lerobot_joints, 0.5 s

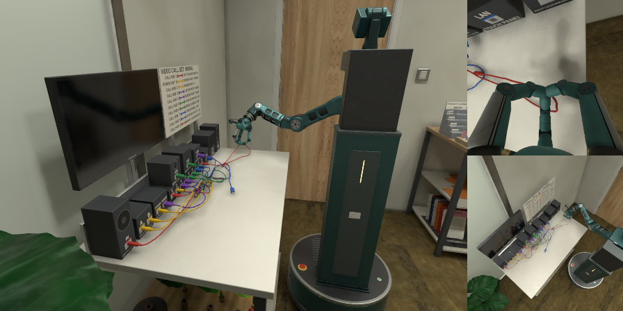R joints -68 51 58 56 -85 115, 176 601 52, -26 22 -94, 72 -60 -34, 0, tips 0 -4 137, 7 4 137, -7 4 137. Torso joints 547. Base. Camera -1268 286 535, 91 22 -35, 23 -97 -1
{"j1.pos": -67.7, "j2.pos": 51.1, "j3.pos": 57.5, "j4.pos": 56.0, "j5.pos": -84.6, "j6.pos": 114.9, "grip.pos": 0, "thumb_x.pos": 0.0, "thumb_y.pos": -4.4, "thumb_z.pos": 137.1, "index_x.pos": 7.3, "index_y.pos": 4.2, "index_z.pos": 137.0, "middle_x.pos": -7.3, "middle_y.pos": 4.2, "middle_z.pos": 137.1, "t1.pos": 546.7, "forward.pos": 0.0, "left.pos": 0.0, "turn_left.pos": 0.0}

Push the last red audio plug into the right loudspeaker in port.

{"j1.pos": -64.6, "j2.pos": 37.9, "j3.pos": 86.2, "j4.pos": 47.9, "j5.pos": -84.3, "j6.pos": 134.7, "grip.pos": 4, "thumb_x.pos": 0.0, "thumb_y.pos": 8.1, "thumb_z.pos": 125.8, "index_x.pos": -11.5, "index_y.pos": -6.6, "index_z.pos": 120.4, "middle_x.pos": 11.4, "middle_y.pos": -6.6, "middle_z.pos": 120.7, "t1.pos": 546.7, "forward.pos": 0.0, "left.pos": 0.0, "turn_left.pos": 0.0}
